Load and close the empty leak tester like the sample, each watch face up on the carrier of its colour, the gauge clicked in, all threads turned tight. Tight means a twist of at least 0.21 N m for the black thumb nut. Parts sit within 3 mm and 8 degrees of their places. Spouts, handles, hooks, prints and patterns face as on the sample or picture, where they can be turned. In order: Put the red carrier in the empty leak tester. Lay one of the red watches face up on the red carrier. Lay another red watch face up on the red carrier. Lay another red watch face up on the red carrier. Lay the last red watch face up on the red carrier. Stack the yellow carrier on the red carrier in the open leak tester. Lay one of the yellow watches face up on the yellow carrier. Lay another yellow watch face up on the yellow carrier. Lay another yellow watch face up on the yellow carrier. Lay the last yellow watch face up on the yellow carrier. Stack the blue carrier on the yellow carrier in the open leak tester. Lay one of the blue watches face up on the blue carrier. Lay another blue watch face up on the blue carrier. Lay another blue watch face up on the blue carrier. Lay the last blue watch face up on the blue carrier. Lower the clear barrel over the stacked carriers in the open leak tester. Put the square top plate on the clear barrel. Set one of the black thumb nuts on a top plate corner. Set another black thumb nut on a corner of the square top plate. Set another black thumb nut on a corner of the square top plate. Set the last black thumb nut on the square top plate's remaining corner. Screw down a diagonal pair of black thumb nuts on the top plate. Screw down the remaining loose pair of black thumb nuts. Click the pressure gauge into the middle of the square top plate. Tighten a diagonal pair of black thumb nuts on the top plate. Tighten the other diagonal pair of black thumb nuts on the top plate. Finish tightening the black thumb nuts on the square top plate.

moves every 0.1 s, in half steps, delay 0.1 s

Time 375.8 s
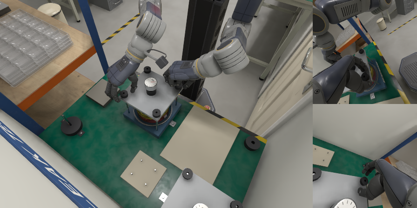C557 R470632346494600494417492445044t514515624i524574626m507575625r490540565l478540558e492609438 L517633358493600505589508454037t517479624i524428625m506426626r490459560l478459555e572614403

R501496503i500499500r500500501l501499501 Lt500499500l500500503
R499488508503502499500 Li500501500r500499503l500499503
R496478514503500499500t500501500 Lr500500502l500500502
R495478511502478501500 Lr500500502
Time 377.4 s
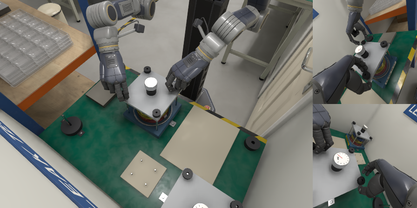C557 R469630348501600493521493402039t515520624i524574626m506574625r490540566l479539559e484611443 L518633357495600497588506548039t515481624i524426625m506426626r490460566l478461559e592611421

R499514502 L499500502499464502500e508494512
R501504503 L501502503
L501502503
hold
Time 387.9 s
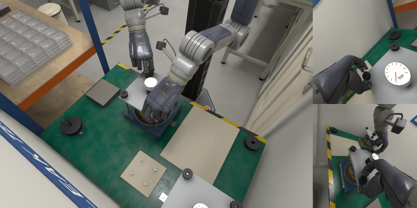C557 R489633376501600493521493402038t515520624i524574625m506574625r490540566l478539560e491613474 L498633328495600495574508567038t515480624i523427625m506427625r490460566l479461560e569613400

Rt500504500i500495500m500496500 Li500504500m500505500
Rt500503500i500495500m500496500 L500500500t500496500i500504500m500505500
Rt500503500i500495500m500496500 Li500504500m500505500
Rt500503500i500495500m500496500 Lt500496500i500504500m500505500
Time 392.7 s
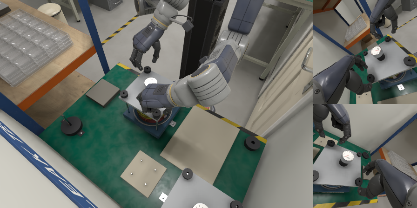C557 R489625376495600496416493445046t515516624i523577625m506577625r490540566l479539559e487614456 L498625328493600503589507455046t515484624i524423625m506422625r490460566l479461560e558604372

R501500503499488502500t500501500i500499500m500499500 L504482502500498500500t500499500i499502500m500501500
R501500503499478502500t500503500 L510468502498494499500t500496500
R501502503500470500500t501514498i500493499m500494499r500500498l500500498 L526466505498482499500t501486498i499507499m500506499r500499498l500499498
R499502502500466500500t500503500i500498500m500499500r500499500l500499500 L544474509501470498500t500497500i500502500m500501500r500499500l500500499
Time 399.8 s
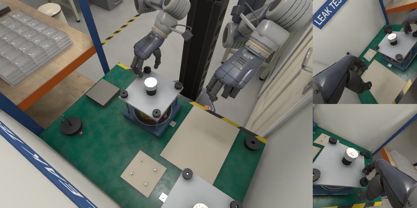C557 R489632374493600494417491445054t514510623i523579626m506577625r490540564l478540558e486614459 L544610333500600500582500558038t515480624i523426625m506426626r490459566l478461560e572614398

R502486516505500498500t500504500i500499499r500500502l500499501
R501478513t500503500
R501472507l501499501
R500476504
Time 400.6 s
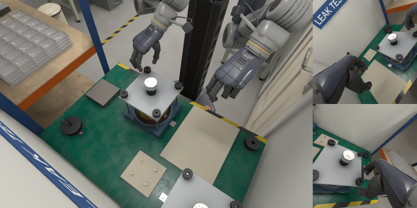C557 R489626376494600496417493445047t515516624i523578625m506577625r490540566l479539560e486614457 L544610332500600500582500558038t515480624i523426625m506426626r490459566l478461560e572614397

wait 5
R498500504
hold
hold
hold
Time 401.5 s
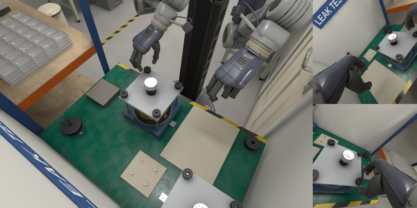C557 R489626376494600496417493445046t515516625i523577625m506577625r490540566l479539560e486614457 L544610332500600500582500558038t515480624i523426625m506426626r490459566l478461560e572614397

R499484502
R495470502
R471462502500492500500
R443462501503482499500
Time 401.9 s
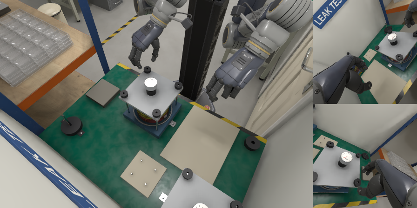C557 R488622376494600496417493444046t515516625i523577625m506577625r490540566l479539560e486613455 L544610332500600500582500558038t515480624i523426625m506426626r490459566l478461560e572614397

R424468504503476497500
R413476503503472497500
R410478502503472497500
R411478502501472498500
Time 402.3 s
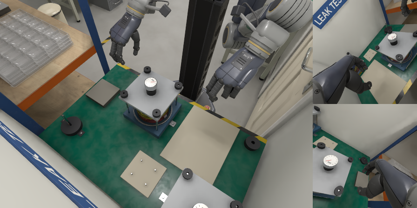C557 R471616376497600498429497430046t515516625i523577625m506577625r490540566l479539560e486614457 L544610332500600500582500558038t515480624i523426625m506426626r490459566l478461560e572614397

R411478502501472498500
R416478502503472499500
R429482502503478499500
R448488503501484498500
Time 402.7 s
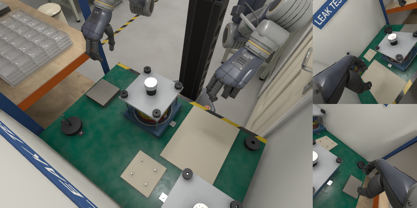C557 R452611376499600499445499417046t515516625i523577625m506577625r490540566l479539560e483613454 L544610332500600500582500558038t515480624i523426625m506426626r490459566l478461560e572614397

R471492502500490500500
R488496501
R498498504502498501500
hold
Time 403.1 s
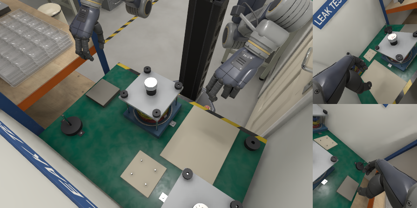C557 R446610376500600500450500413046t515516625i523577625m506577625r490540566l479539560e480612450 L544610333500600500582500558038t515480624i523426625m506426626r490459566l478461560e572614397

hold
hold
hold
hold
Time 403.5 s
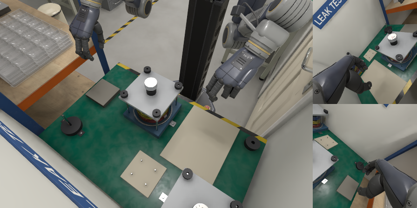C557 R446610376500600501451500413046t515516625i523577625m506577625r490540566l479539560e480612450 L544610332500600500582500558038t515480624i523426625m506426626r490459566l478461560e572614397

hold
hold
hold
hold
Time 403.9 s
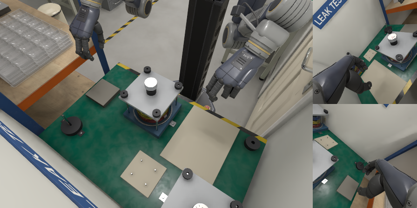C557 R446610376500600500451500413046t515516625i523577625m506577625r490540566l479539560e480612450 L544610332500600500582500558038t515480624i523426625m506426626r490459566l478461560e572614397

done
